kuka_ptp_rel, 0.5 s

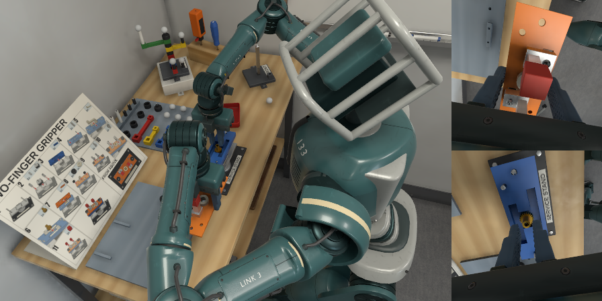R joints 113 29 -106 110 -73 79 -14, 402 -77 135, 1 0 -100, -100 0 -1, 18. L joints 118 55 -85 126 120 -103 -15, 311 197 249, 0 0 -100, -100 0 0, 57. Torso joints 315. Base. Camera 37 580 931, 30 -59 -75, -93 -35 -10

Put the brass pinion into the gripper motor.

R: PTP_REL {A1 7.86, A2 7.84, A3 5.77, A4 -0.34, A5 8.30, A6 10.85, A7 -5.91}
L: PTP_REL {A1 -0.86, A2 -15.68, A3 -1.65, A4 -8.17, A5 -1.66, A6 4.41, A7 6.13}
L: GRIP(47.6)
